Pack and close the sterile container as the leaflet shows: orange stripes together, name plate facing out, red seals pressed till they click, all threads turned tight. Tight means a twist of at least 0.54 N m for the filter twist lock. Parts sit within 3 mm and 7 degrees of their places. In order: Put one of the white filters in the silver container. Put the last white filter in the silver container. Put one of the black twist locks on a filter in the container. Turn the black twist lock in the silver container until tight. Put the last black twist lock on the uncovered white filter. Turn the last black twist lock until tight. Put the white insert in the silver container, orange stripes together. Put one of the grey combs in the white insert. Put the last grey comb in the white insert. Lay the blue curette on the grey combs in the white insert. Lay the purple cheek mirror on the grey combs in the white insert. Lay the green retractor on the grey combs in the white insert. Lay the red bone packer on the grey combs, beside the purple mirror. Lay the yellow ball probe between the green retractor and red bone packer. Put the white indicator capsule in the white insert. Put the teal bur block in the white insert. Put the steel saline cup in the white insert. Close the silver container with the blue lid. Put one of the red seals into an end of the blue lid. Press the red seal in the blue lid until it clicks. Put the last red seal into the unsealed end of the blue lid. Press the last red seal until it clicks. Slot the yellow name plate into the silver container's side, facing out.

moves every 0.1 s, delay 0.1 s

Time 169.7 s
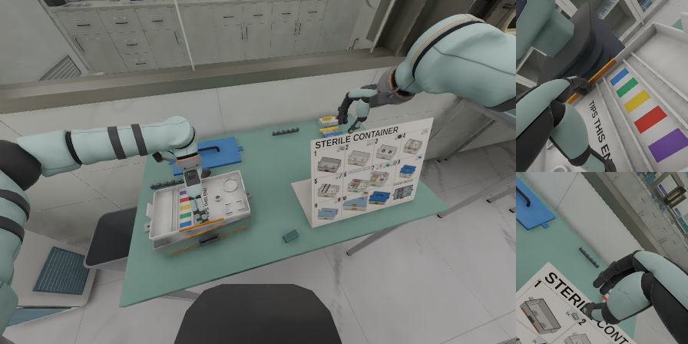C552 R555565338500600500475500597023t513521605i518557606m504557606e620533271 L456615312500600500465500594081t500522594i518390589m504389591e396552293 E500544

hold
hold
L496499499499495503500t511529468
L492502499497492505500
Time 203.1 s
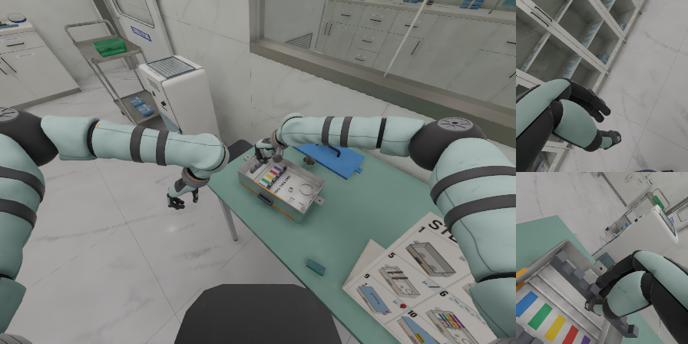C552 R505618357500600499423500564009t513527605i517549606m504549606e580551302 L449612311500600500594500533023t512479605i518443605m504443605e407543299 E500544

hold
R501499498
R501504498501500503500
R500508497502499505500
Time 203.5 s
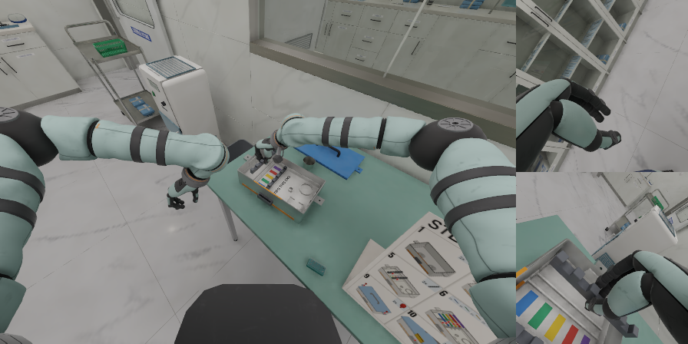C552 R505619357499600500423499564009t513527605i517549606m504549606e580551303 L449612311500600500594500533023t512479605i518443605m504443605e407543299 E500544

R500510496502499505500
R501511496502499506500
R500511497502499506500
R500510497502499505500
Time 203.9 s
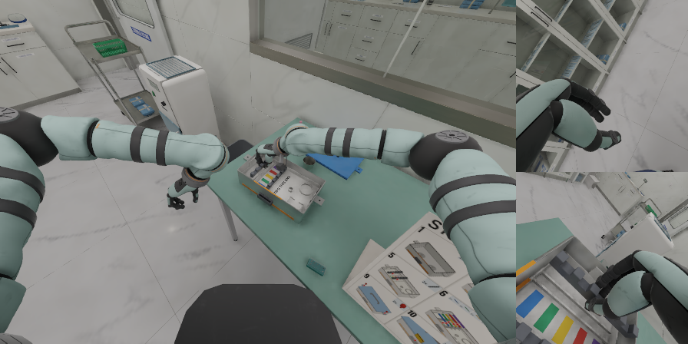C552 R505624356491600503422491562009t513527605i517549606m504549606e583556301 L449612311500600500594500533023t512479605i518443605m504443605e407543299 E500544

R501509497503500505500
R501506497504501506500
R502503498504500505500
R503501499504500504500
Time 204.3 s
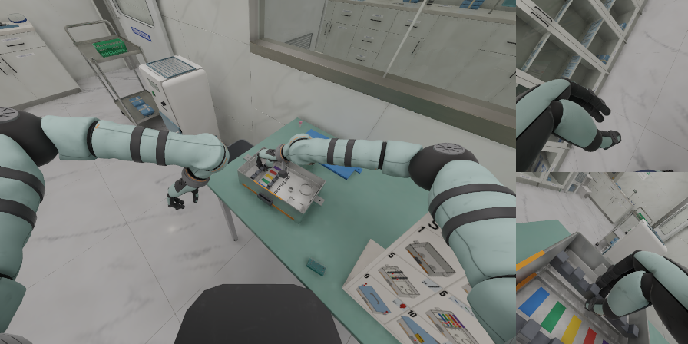C552 R505628356483598508423482561009t513527605i517549606m504549606e586562299 L449612311500600500594500533023t512479605i518443605m504443605e407543299 E500544

R502502499505500503500
R501504498506500501500e502509497
R500505498505500499500
R499505498503500498500
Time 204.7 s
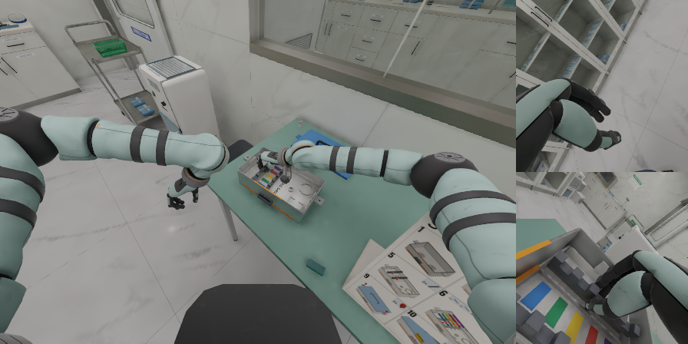C552 R505630356480597515424475560009t513527605i517549606m504549606e588566297 L449612311500600500594500533023t512479605i518443605m504443605e407544299 E500544

R499505498
R500504498
hold
R501500497
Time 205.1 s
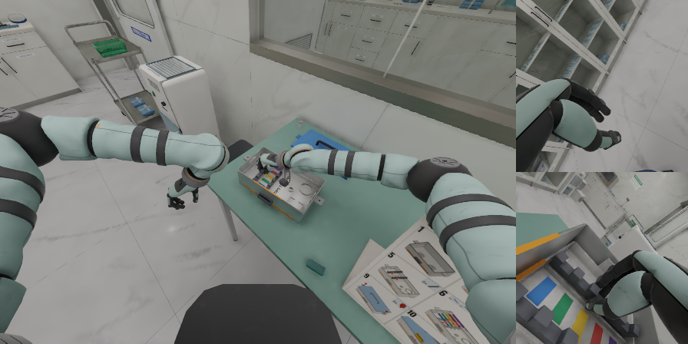C552 R505632356482597517423475559009t513528605i517549606m504549606e588569297 L449612311500600500594500533023t512479605i518443605m504443605e407544300 E500544

R501500497
R501500498499500499500
R499499499496500495500
R498499500492500490500
